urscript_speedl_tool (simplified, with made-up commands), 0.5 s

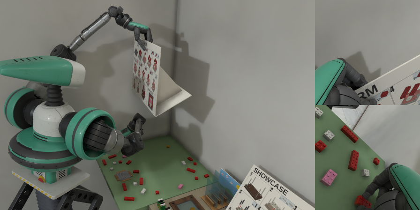R -195 854 1351, -8 98 17, -94 -1 -34, 4, tips 15 32 124, 16 58 125, 7 44 68, -9 40 60, -21 40 54. L -45 204 1207, 28 92 -29, -95 22 -21, 0, tips 15 -35 124, 21 -48 125, 4 -46 123, -12 -44 120, -28 -49 109. Base. Camera 878, 1 38 92, 100 -3 0

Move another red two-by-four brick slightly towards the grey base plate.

right: speedl(in_tool([0.056, 0.045, 0.003, -0.04, 0.00, -0.22]), a=5)
right: rq_move(255)
right: set_thumb([-0.002, -0.009, 0.004])
right: set_index([-0.002, 0.009, 0.004])
right: set_middle([0.000, 0.002, -0.003])
right: set_ring([-0.002, 0.003, 0.000])
right: set_little([0.000, 0.002, -0.002])
left: speedl(in_tool([0.000, 0.000, 0.000, 0.00, 0.00, 0.00]), a=5)
left: rq_move(255)
left: set_thumb([0.000, 0.000, 0.000])
left: set_index([0.000, 0.000, 0.000])
left: set_middle([0.000, 0.000, 0.000])
left: set_ring([0.000, 0.000, 0.000])
left: set_little([0.000, 0.000, 0.000])
set_base([0.000, 0.000, 0.000])
